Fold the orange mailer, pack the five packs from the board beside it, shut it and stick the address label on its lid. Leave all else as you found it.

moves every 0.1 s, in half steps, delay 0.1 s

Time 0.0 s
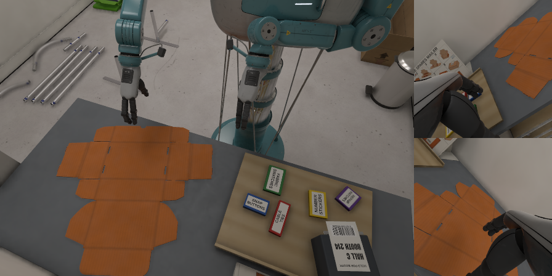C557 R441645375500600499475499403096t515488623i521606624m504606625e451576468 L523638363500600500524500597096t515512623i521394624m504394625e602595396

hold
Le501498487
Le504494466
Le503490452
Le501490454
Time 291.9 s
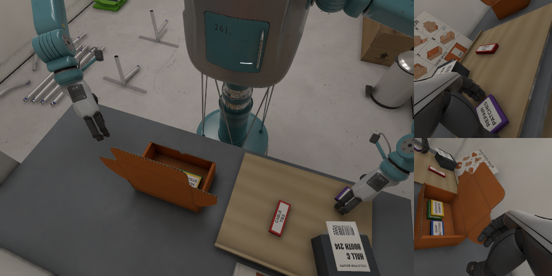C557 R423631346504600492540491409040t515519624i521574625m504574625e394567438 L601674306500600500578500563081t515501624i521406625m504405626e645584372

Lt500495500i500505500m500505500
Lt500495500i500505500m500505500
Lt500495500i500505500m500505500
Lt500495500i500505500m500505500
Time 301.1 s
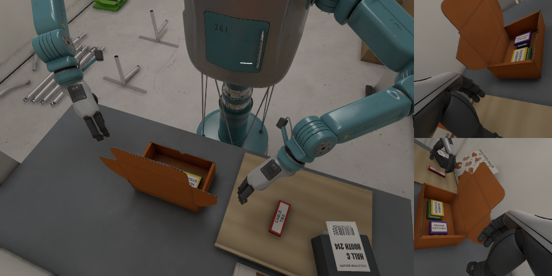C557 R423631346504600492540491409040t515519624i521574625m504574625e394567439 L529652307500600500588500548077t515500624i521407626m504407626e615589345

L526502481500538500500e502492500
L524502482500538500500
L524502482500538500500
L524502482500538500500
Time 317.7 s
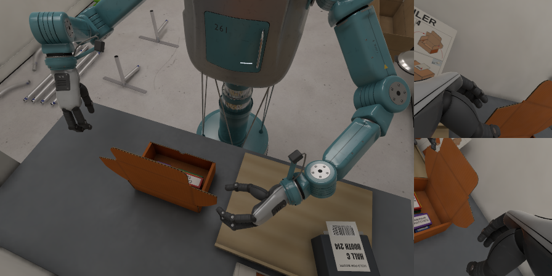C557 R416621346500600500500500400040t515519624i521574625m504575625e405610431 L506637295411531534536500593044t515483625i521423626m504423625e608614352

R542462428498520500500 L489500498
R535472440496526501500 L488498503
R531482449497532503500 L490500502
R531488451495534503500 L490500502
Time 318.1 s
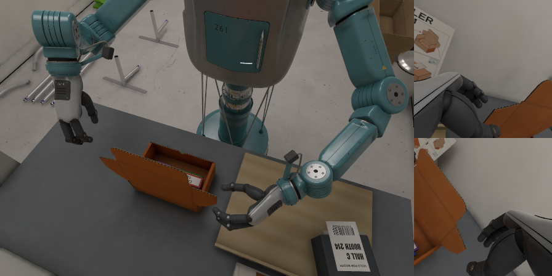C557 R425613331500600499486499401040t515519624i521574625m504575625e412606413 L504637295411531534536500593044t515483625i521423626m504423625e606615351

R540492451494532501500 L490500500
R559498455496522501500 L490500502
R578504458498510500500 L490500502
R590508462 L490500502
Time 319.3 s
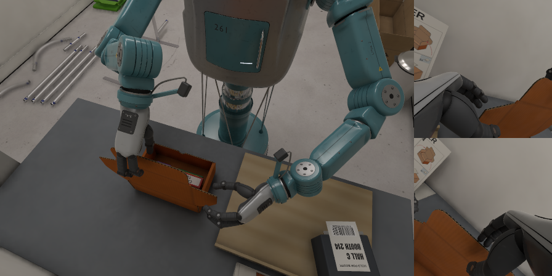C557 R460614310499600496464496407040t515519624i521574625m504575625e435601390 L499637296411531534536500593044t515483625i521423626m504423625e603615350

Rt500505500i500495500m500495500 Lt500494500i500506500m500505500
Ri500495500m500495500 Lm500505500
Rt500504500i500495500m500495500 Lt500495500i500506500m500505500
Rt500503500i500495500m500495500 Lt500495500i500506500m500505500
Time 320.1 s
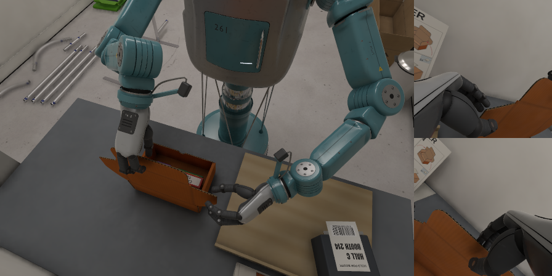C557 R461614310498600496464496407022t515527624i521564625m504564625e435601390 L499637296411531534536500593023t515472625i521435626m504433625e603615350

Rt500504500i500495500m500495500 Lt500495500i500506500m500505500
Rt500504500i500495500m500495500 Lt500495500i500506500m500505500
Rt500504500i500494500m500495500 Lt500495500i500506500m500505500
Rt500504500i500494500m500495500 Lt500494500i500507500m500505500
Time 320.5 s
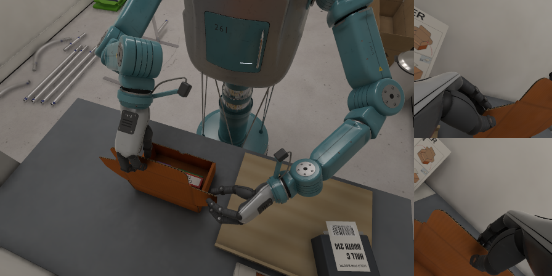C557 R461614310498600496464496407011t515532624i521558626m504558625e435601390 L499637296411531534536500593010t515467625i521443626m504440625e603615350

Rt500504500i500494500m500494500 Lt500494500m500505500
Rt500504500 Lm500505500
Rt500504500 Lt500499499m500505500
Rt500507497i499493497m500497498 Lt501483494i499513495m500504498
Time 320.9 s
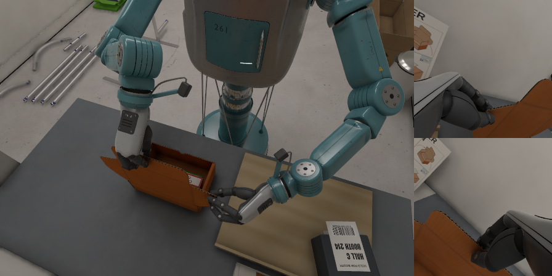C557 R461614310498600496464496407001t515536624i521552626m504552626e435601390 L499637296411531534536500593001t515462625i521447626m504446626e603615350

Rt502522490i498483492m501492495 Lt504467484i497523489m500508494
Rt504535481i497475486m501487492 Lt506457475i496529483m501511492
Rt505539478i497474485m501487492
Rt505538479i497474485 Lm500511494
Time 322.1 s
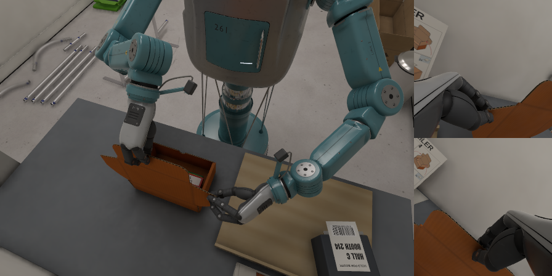C557 R461614312492598480464479409000t515539623i521550625m505550625e432606394 L499637296411531535537500593000t515460624i521449626m504447624e603615350

R507514519468502514500
R507516519468500514500
R506520517468500514500
R504524516468500514500
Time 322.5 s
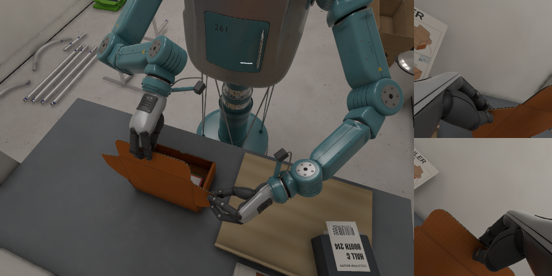C557 R463615316482587454467451419000t515540623i521550625m505551625e428615403 L499637296411531535537500593000t514460624i521450626m504447625e603615350

R504526516468500514500e487530538
R503532514468500514500t505534480i497472484e491530537
R503536512468500514500e495532538
R503542512468502514500e499534539
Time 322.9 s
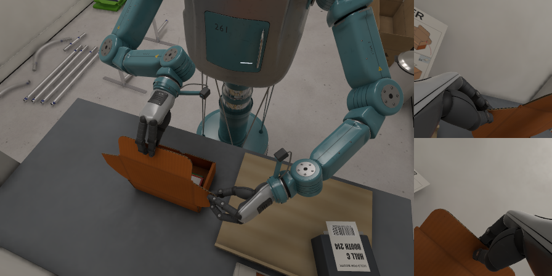C557 R464616318475573436473431433000t515541623i521551626m505552625e426620409 L499637296411531535537500593000t514460624i521450626m504447625e603615350

R502546510471502515500
R500550508471502515500
R499552504470500513500
R497550503470500513500
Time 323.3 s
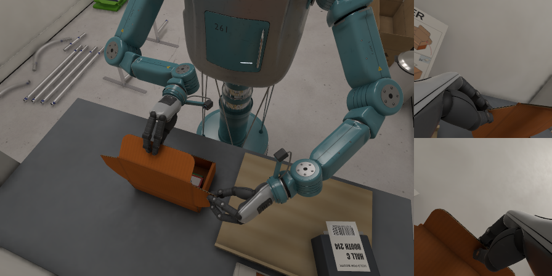C557 R465620321468551420480414452000t515541622i521552626m505552625e426626416 L499637296411531535536500593000t514460624i521449626m504447625e603615350

R496548499470502513500
R495552495470502513500t505535480m500486493e519514502 Lt507459476i496530483
R491556490471502515500
R489558482470502513500t505537479
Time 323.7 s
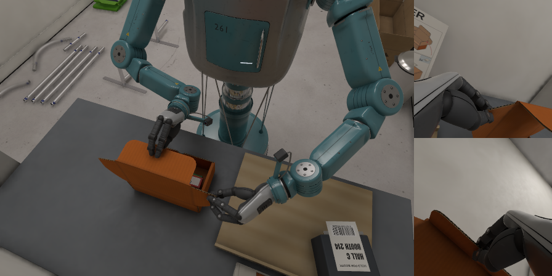C557 R465627322464524410490403478000t516539623i521551626m507552625e430631419 L499637296411531534536500593000t515460624i521449626m504448624e603615350

R490562476476500512500
R491550480489500507500
R493538487
R496530491512500499500 Li496531482m501508495
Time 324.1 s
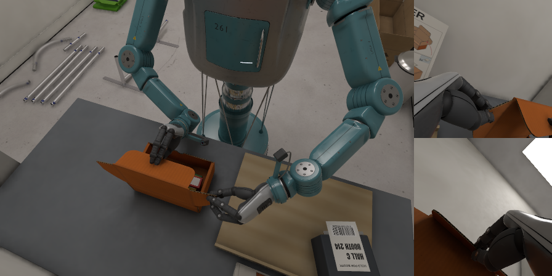C557 R464632319463502407498400498000t517539623i521553626m509555626e436632415 L499637296411531534536500593000t516460625i522448626m504449624e603615350

hold
hold
Rt503532483i497474486
Rt501514495i499489496m498493497
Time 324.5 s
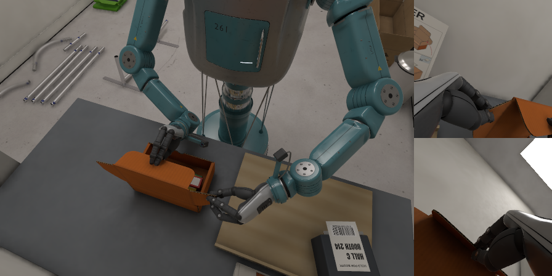C557 R464632319463501407498400499000t517539623i521553626m509555626e436632415 L499637296411531534536500593000t516460624i521448626m504449624e603615350

Rt500499500i500501500m500501500
hold
R497516495t500499499i499499499m501499499
Rt500500499i499498498m500499498
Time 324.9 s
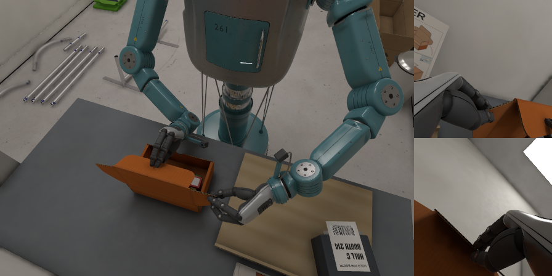C557 R464635318463505407498400496008t517535624i522558627m509559628e436632415 L499637295411531534536500593000t516460624i521449626m504449624e603615350

Rt500498499i499501498m500501498
Rt499491500i499512499m499507498
Rt499484500i499517497m497513498
Rt499482501i499522497m496514499
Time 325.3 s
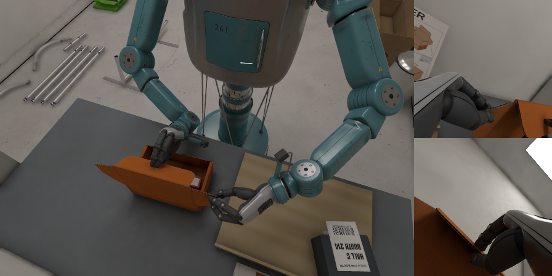C557 R464636318463507407497400494020t516529624i521565626m509565626e436632416 L499637295411531535536500593000t516460624i521449626m504449624e603615350

Rt499490501i499518497m497509500
Rm498505500
R498500499i501498502m498502500
R501484506513500495500i501493503m497500500
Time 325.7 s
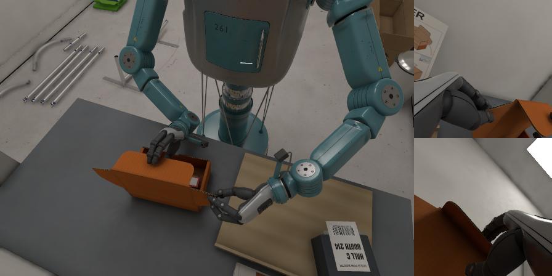C557 R464636318463507407497400493050t515516625i520584623m505578625e436632416 L499637296411531535536500593000t516460624i521449626m504448624e603615350

R504462517526498490500
R500450527532498486500i500496501
R493448529534498486500m500498500
R480450529534496486500m501498500e448474523
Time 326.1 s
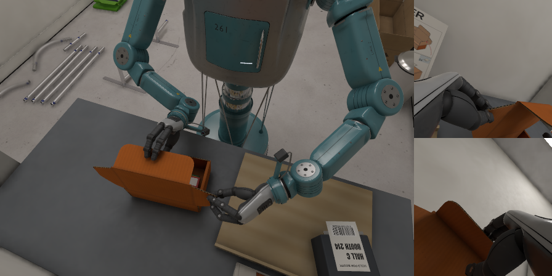C557 R464630322465524409491403478047t515516625i521578626m503579625e430631420 L499637296411531535537500593000t515460624i521449626m504448624e603615350

R468452530531496484500
R459464533526494481500
R455476534521488474500m501500500
R453486534515486470500
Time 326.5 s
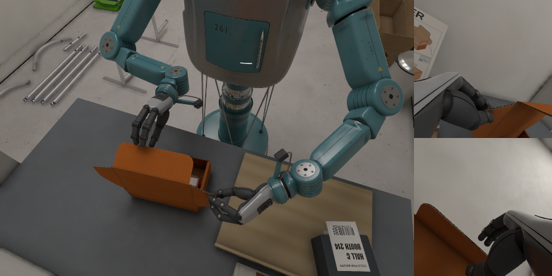C557 R458621328472548417481412456046t515516625i521577626m503577625e418625426 L499637296411531535537500593000t515460624i521449626m504448624e603615350

R453490534513486468500
R452492532513486468500e444444559
R452492532513486470500
R453494528511486469500
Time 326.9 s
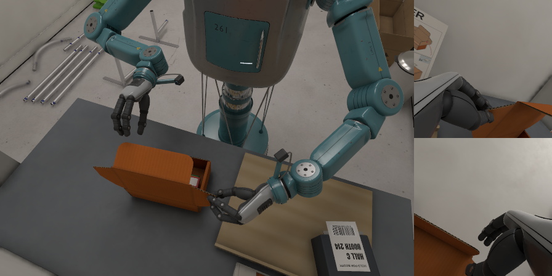C557 R448619336493561421468424444046t515516625i521577626m504577625e406615438 L499637296411531535537500593000t515460624i521449626m504448624e603615350

R456500523511486469500
R461508516511484469500
R461514509511484469500
R462516505508486467500
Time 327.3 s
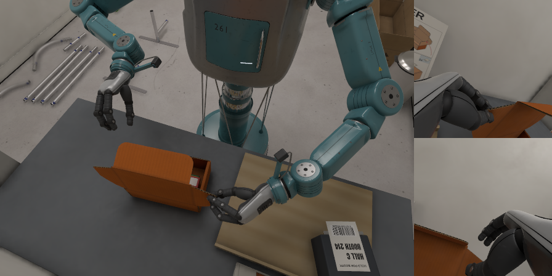C557 R440619341516566427459437434046t515516625i521577626m504577625e398603451 L499637296411531535537500593000t515460624i521449626m504448624e603615350

R462518503508486467500
R464520503511486469500
R464518503511486469500
R464518503508484467500
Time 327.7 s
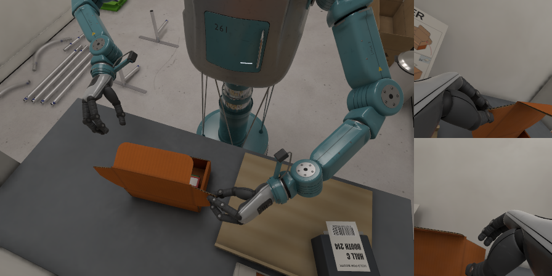C557 R433623342540565435454453425046t515516625i521577626m504577625e396596458 L499637296411531535536500593000t515460624i521449626m504448624e603615350

R464520503508484467500
R464520496509486469500
R467520490509486469500
R467524475508486467500
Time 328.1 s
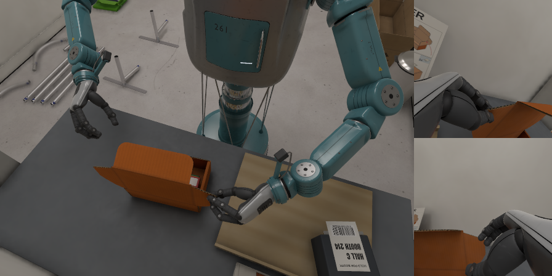C557 R426627343561557446454471416046t515516625i521577626m504577625e394591458 L499637296411531535536500593000t515460624i521449626m504448624e603615350

R470528460508486467500 Lt506459476i496531482m501509496
R476532450511486469500
R479532446511484470500
R480528435510486473500
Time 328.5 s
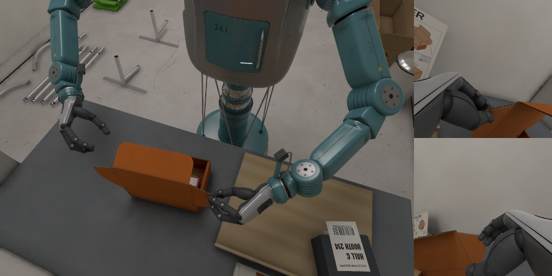C557 R421632335579543457458488410046t515516625i521577626m504577625e394586443 L499637296411531535536500593000t515460624i521449626m505448625e603615350

R483526428508490475500
R490516449504494485500
R495506479
hold
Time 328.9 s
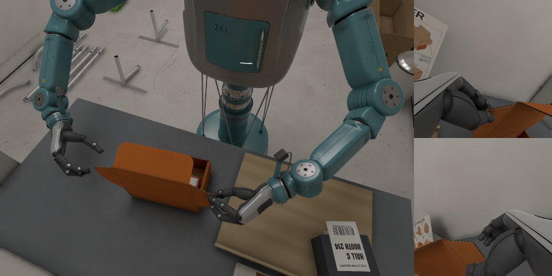C557 R418637323589531467465500406046t515516625i521577626m504577625e401591422 L499637295411531535536500593000t515460624i521449626m505448625e603615350

hold
R498502484500492500500
R503502468500484500500
R523500468500486500500
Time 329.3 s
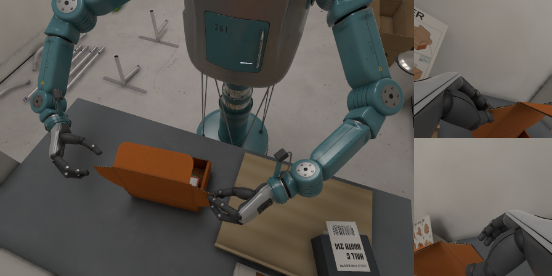C557 R417637322590531469467500405046t515516625i521577626m504577625e402592419 L499637296411531535536500593000t515460624i521449626m505448625e603615350

R539500476500492500500
R530498487
hold
hold
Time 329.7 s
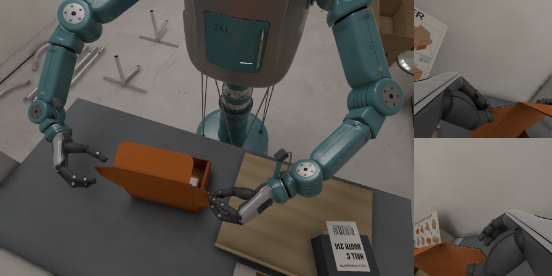C557 R423637317592531476474500403046t515516625i521577626m504577625e407593412 L499637296411531535536500593000t515460624i522449626m505448625e603615350

hold
Rt500505499i500494499m500495500
hold
Rt500505500i500494500m500495500
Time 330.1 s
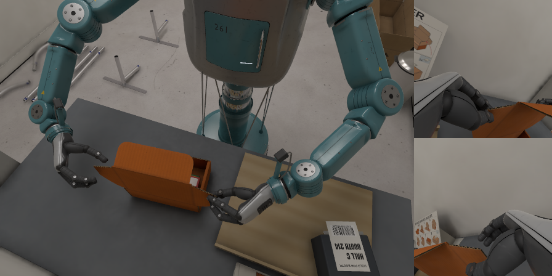C557 R423637317592531475474500403041t515519624i521574625m504575625e407593412 L499637296411531535536500593000t515460624i522449626m505448625e603615350

Rt500504500i500496500m500495500
Ri500496500m500495500
Rt500504500i500495500m500495500
Rt500504500m500495500
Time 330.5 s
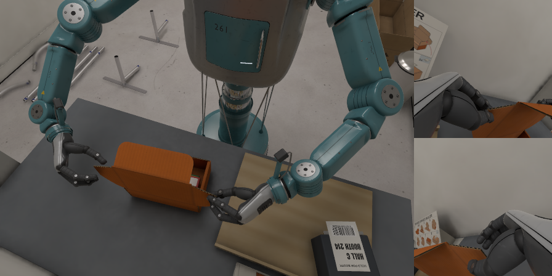C557 R423637317592531475474500403030t515523624i521568625m504568625e407593412 L499637296411531535536500593000t515460624i522449626m505448625e603615350

Rt500504500i500496500m500495500
Rt500504500i500495500m500495500
Rt500504500m500495500
Rt500504500i500495500m500495500
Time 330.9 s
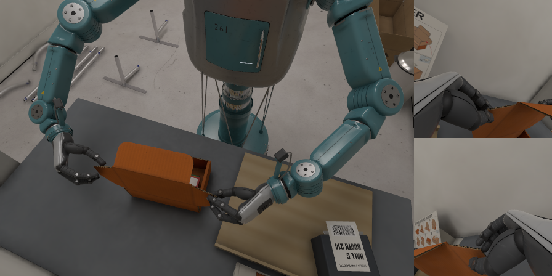C557 R423637317592531475474500403019t515528624i521563625m504562625e407593412 L499637296411531535536500593000t515460624i522449626m505448625e603615350

Rt500504500i500495500m500495500
Rt500504500i500495500m500495500
Rt500504500i500495500m500495500
Rt500504500i500495500m500495500
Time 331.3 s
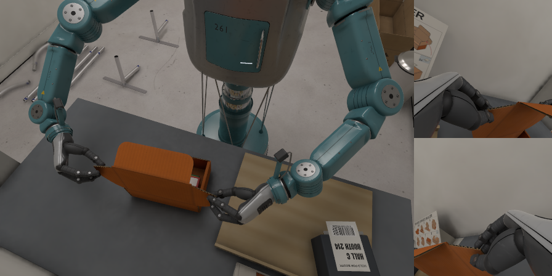C557 R423637317592531475474500403009t515533624i521557625m504556625e407593412 L499637296411531535536500593000t515460624i522449626m505448625e603615350

Rt500505500i500495500m500495500
Rt500505500i500496500
Rt500501500i500499500m500499500
Rt501515494i499490495m500495496
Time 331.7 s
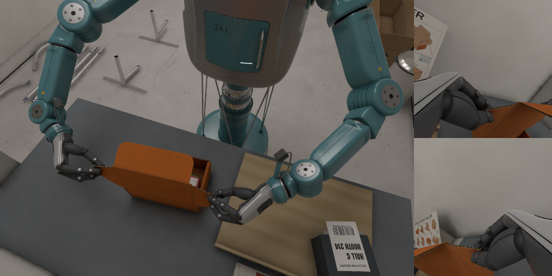C557 R423637317592531475474500403001t515536625i521552626m504552626e407593412 L499637296411531535536500593000t515460624i522449626m505448625e603615350

Rt503530486i498481490m501490494
Rt505538478i498476486m501486492
hold
Rt505537479i497476486m500485492
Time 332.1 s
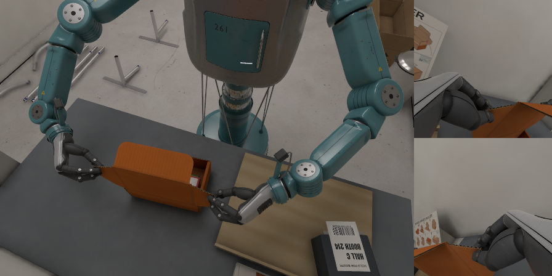C557 R424637317592531475474500403000t515539623i521550625m504551625e407593412 L499637296411531535536500593000t515460624i522449626m505447625e603615350

Ri498475486 Lt507459476i496532481m500509495
hold
hold
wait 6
R501500506500502500500
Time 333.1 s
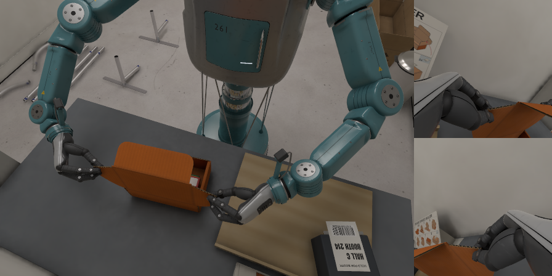C557 R423637317592531475474500403000t515539624i521550625m506551625e407593412 L499637296411531535537500593000t515460624i521449626m505448625e603615350

R504502516500506500500
R508502525500508500500
R509502529500510500500
R509500531500510500500
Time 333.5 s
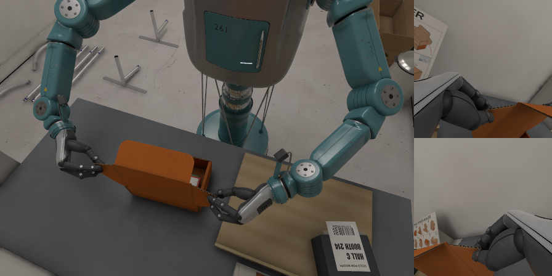C557 R424637319591531472470500405000t515539624i521550625m506551625e403592417 L499637296411531535537500593000t515460624i521449626m505447625e603615350

R511500528502510500500
R508500523
R505500511500502500500
hold
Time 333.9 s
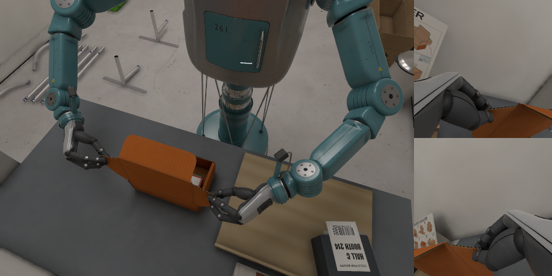C557 R426637325589531466464500407000t515539624i521550625m506551625e399591427 L499637296411531535537500593000t515460624i521449626m505447625e603615350

hold
R502502501500514500500t506537479i498476487m500485491 L501502504500484498500
R503502505500530500500 L500500508500470498500
R506502509502532500500 L499500515499470502500
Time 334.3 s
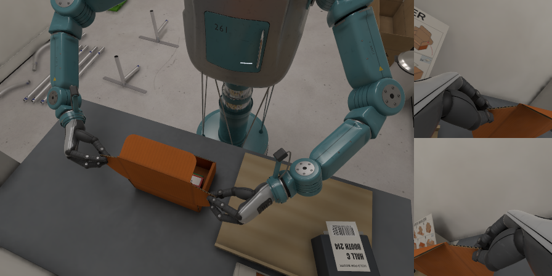C557 R426637325587531461460499409000t515539624i521550625m505551625e398592429 L499637295410531531532500595000t515460624i521449626m505447625e604613350

R506504507502528500500 L499500513499474504500e510418465
R509504504500524500500 L500502508500476502500
R514504507500522500500 L502502508502476500500
R516506508502522500500 L500500510501476498500
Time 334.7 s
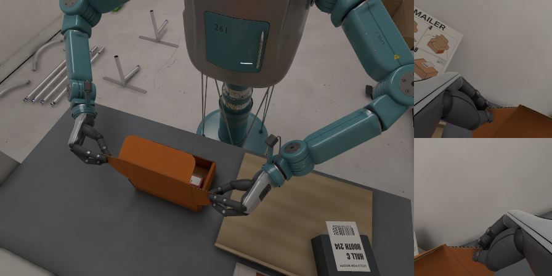C557 R426637325577531444441499419000t515539623i521550625m503551625e398600440 L499637297405530511512501599000t515459624i521449626m505447625e608598344

R514506509502524500500 L499502513500474498500
R513506511500530500500 L497502515500470500500
R513508513500536500500 L496502517500466500500
R514508515500540498500 L495502522500464500500
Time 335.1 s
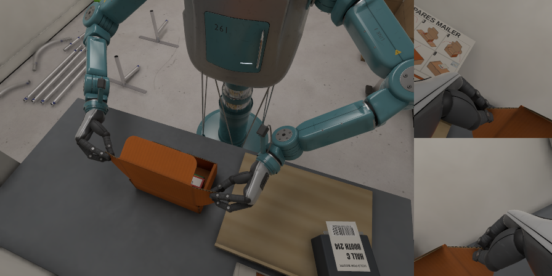C557 R428637327565531431427499431000t515539623i521550625m503551625e406618449 L500637298405530492492500600000t515459624i521449626m505446625e606593342

R518508514500540498500e598590515 L494504524500464500500t508461477
R520508514502540500500 L492504525500464500500
R522510513502540500500 L488504528500464500500
R534510512502540500500i498476486m502483490 L480504536501462498500
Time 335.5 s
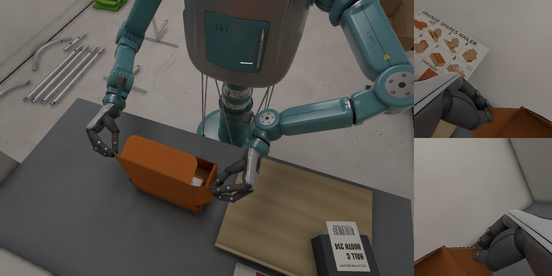C557 R430637330543531415411499454000t514539623i521550625m503552626e425637453 L500637302410530467466500594000t515459624i521449626m505446625e600597341

R546512511502538500500e620552485 L471504542502462500500e424552508
R553512508501538498500e608536480 L464504546500464500500e416562518
R554512501501538498500e598524472 L461504542500464500500e412564528
R552510494502538500500e585514461 L459504535500464500500e408562535
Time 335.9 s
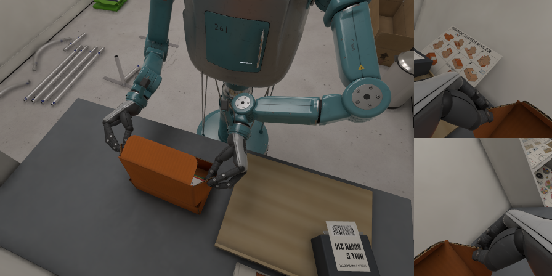C557 R438637333514531406401500485000t516539623i521550625m505551625e454649449 L496638309425530441438500579000t516459624i521448626m505447625e581610344

R547508489500536500500e567506455 L459502526502468500500e415552539
R530508489500522500500 L469502518502480500500e445532528
hold
R509506494501498498500 Lm500508496
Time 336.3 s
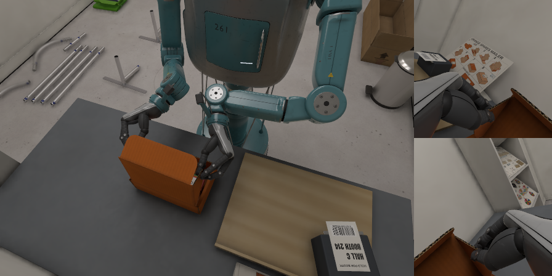C557 R444637333494530405400499506000t517538624i521550625m505550625e462650444 L492638313439530427424500564000t517460624i521447626m505448624e570617349

hold
R509508494
R516512498500500498500e498500499 L490510511500504500500
R526518504498504499500e496500499 L490518519499502502500e494522518
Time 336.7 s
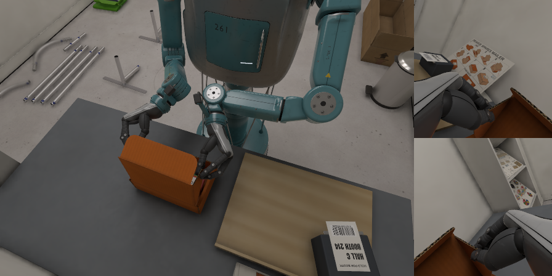C557 R444637333493530405400499507000t517538624i521550625m505550625e463650443 L492638313439530426423500564000t517460624i521447626m504448624e569618349

R526526512496504499500e486500510 L494524528499502502500e500534527
R523534519494498499500e473500523 L497530532497504505500e509540531
R522542521492494500500e474500535 L499536531495508505500e516542533
R519544520492492500500 L501540529493510506500e519540535
